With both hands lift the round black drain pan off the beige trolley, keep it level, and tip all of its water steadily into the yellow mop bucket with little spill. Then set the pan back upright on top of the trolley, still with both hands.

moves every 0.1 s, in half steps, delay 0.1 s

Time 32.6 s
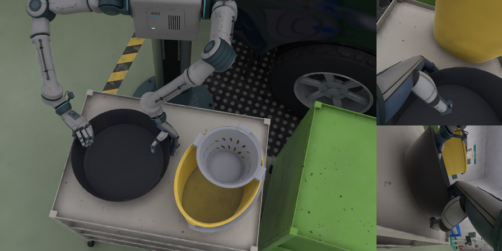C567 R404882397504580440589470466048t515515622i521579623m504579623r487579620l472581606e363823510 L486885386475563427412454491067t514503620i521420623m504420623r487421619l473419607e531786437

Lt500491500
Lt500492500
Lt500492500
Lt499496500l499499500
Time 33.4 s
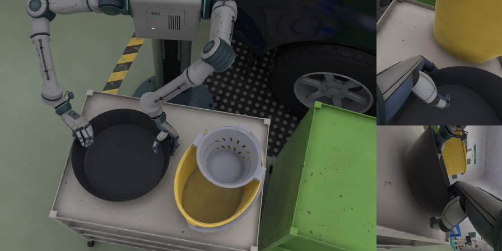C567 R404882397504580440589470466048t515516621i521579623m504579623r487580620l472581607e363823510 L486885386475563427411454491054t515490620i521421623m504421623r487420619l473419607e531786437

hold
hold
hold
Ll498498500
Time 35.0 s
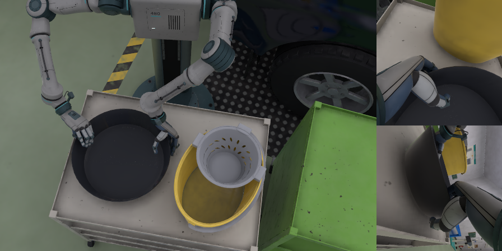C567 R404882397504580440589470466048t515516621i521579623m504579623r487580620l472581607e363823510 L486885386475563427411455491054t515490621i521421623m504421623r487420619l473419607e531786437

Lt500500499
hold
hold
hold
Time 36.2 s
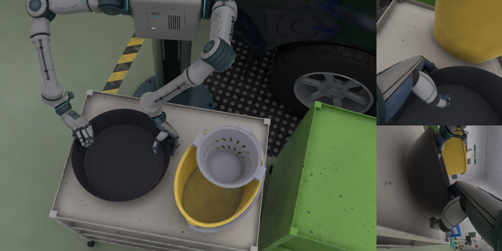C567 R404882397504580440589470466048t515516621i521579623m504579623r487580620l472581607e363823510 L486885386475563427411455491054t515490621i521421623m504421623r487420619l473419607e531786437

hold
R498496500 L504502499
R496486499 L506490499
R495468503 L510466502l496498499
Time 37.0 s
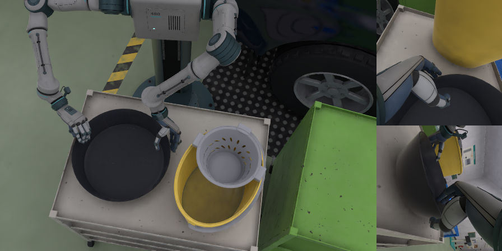C567 R402871398504580441589470466048t515516621i521579623m504579623r487580620l472581607e363819514 L488873387475563426412454491053t515489621i521421623m504421623r487420619l470418606e536777440

R486420536 L504412535
R488426549 L502422549l500499500
R493438558 L501436559
R495454554 L497452556
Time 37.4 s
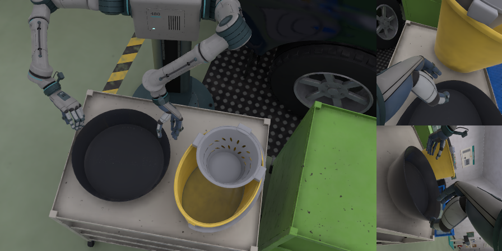C567 R400854405504580440589470466048t515516621i521579623m504579623r487580620l472581607e365824524 L489854394475563426412454491048t515484622i521421623m504421623r487420619l473420607e543764447

R496472538 L497470542
R496484522 L498486524
L499496508
hold
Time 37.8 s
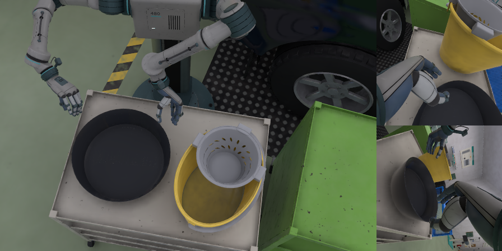C567 R399846414504580440589470466048t515516621i521579623m504579623r487580620l472581607e368828532 L489846404475562426412454491048t515484622i521421623m504421623r487420619l473418606e545759452

hold
hold
hold
hold
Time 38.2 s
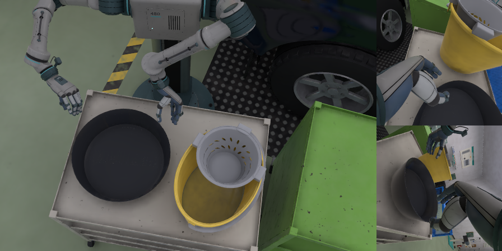C567 R399846414504580441589470466048t515516621i521579623m504579623r487580620l472581607e368828532 L489846404475563426412454491048t515484622i521421623m504421623r487420619l473418606e545759452

hold
hold
hold
hold
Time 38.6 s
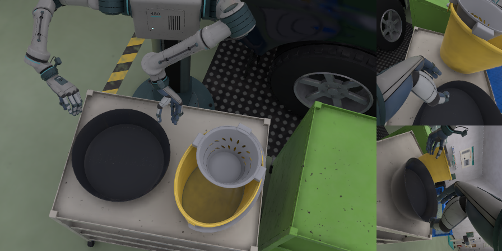C567 R399846414504580441589470466048t515516621i521579623m504579623r487580620l472581607e368828532 L489846404475563426412454491048t515484622i521421623m504421623r487420619l473418606e545759452

hold
hold
hold
hold
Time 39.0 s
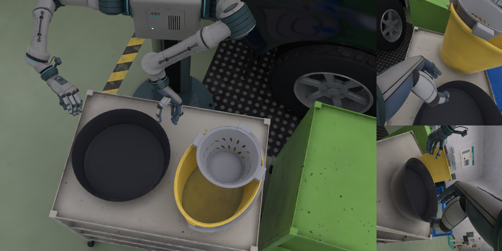C567 R399846414504580441589470466048t515516621i521579623m504579623r487580620l472581607e368828532 L489846404475563426412454491048t515484622i521421623m504421623r487420619l473418606e545759452

hold
hold
hold
hold
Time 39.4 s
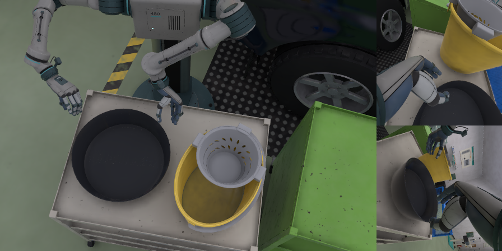C567 R399846414504580441589470466048t515516621i521579623m504579623r487580620l472581607e368828532 L489846404475563426412454491048t515484622i521421623m504421623r487420619l473418606e545759452

done
